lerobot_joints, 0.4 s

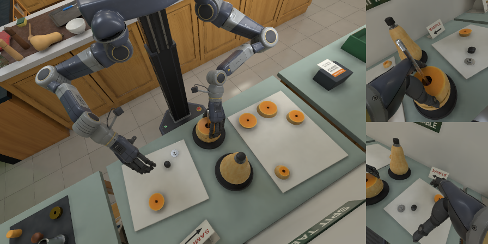R joints 92 81 -94 105 100 -51 3, 435 -314 218, -6 36 -93, 99 17 0, 96, tips 15 -31 112, 21 123 113, 4 124 114, -13 125 110, -29 118 91. L joints 43 57 -111 111 18 -54 82, 415 -4 100, -3 -34 -94, -98 21 -5, 96, tips 15 12 123, 22 -104 125, 4 -107 125, -12 -106 122, -28 -102 104. Torso joints 635. Base. Camera 757 -198 866, -48 11 -87, 45 88 -14
{"right_j1.pos": 92.3, "right_j2.pos": 81.0, "right_j3.pos": -93.6, "right_j4.pos": 104.8, "right_j5.pos": 99.6, "right_j6.pos": -50.8, "right_j7.pos": 3.4, "right_grip.pos": 100, "right_thumb_x.pos": 15.1, "right_thumb_y.pos": -30.7, "right_thumb_z.pos": 112.1, "right_index_x.pos": 21.0, "right_index_y.pos": 123.0, "right_index_z.pos": 112.8, "right_middle_x.pos": 3.7, "right_middle_y.pos": 124.2, "right_middle_z.pos": 113.5, "right_ring_x.pos": -12.6, "right_ring_y.pos": 124.7, "right_ring_z.pos": 109.7, "right_little_x.pos": -28.6, "right_little_y.pos": 117.9, "right_little_z.pos": 91.5, "left_j1.pos": 43.3, "left_j2.pos": 57.0, "left_j3.pos": -111.0, "left_j4.pos": 111.2, "left_j5.pos": 17.8, "left_j6.pos": -54.4, "left_j7.pos": 82.1, "left_grip.pos": 100, "left_thumb_x.pos": 15.5, "left_thumb_y.pos": 12.3, "left_thumb_z.pos": 122.6, "left_index_x.pos": 21.5, "left_index_y.pos": -104.3, "left_index_z.pos": 124.7, "left_middle_x.pos": 4.0, "left_middle_y.pos": -107.4, "left_middle_z.pos": 124.6, "left_ring_x.pos": -12.0, "left_ring_y.pos": -105.7, "left_ring_z.pos": 122.2, "left_little_x.pos": -28.4, "left_little_y.pos": -101.8, "left_little_z.pos": 103.8, "t1.pos": 634.9, "forward.pos": 0.0, "left.pos": 0.0, "turn_left.pos": 0.0}

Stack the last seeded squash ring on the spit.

{"right_j1.pos": 92.3, "right_j2.pos": 81.0, "right_j3.pos": -93.6, "right_j4.pos": 104.8, "right_j5.pos": 99.6, "right_j6.pos": -50.8, "right_j7.pos": 3.4, "right_grip.pos": 100, "right_thumb_x.pos": 14.8, "right_thumb_y.pos": -31.2, "right_thumb_z.pos": 111.2, "right_index_x.pos": 20.9, "right_index_y.pos": 122.8, "right_index_z.pos": 112.8, "right_middle_x.pos": 3.8, "right_middle_y.pos": 124.6, "right_middle_z.pos": 113.2, "right_ring_x.pos": -12.5, "right_ring_y.pos": 125.2, "right_ring_z.pos": 110.1, "right_little_x.pos": -29.2, "right_little_y.pos": 120.1, "right_little_z.pos": 89.0, "left_j1.pos": 43.5, "left_j2.pos": 56.9, "left_j3.pos": -111.2, "left_j4.pos": 111.2, "left_j5.pos": 17.6, "left_j6.pos": -54.2, "left_j7.pos": 82.1, "left_grip.pos": 100, "left_thumb_x.pos": 15.6, "left_thumb_y.pos": 14.7, "left_thumb_z.pos": 121.9, "left_index_x.pos": 21.4, "left_index_y.pos": -106.5, "left_index_z.pos": 124.0, "left_middle_x.pos": 3.9, "left_middle_y.pos": -110.4, "left_middle_z.pos": 123.2, "left_ring_x.pos": -12.2, "left_ring_y.pos": -108.6, "left_ring_z.pos": 120.7, "left_little_x.pos": -28.4, "left_little_y.pos": -103.3, "left_little_z.pos": 102.8, "t1.pos": 634.9, "forward.pos": -0.1, "left.pos": 0.1, "turn_left.pos": 0.0}
